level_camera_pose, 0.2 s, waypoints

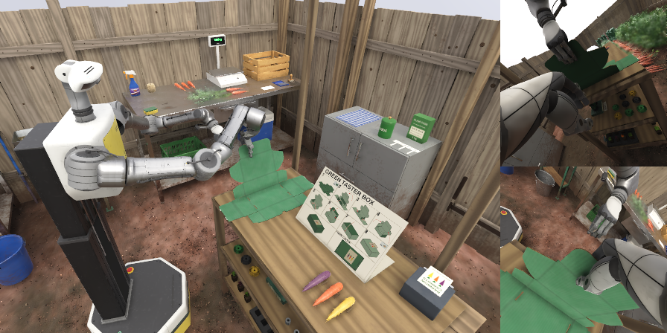R 1 754 1193, 22 97 -14, -55 24 80, 0, tips 17 43 134, 24 56 136, 7 56 134, -11 55 132. L -142 836 1368, 25 94 -24, -68 34 65, 30, tips 15 -28 134, 25 -73 135, 7 -74 135, -11 -75 131. Base. Camera 1822, 0 57 82, 100 0 0
R500688548522597486445524580000t500500500i500500500m500500500r500500500 L465709592525594476432534565030t500500500i500500500m500500500r500500500 B500500500

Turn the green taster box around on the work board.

R500688548522597486446524581000t505538478i495475487m499491495r500492497 L464709592525594476432534565030t500501500m499500501
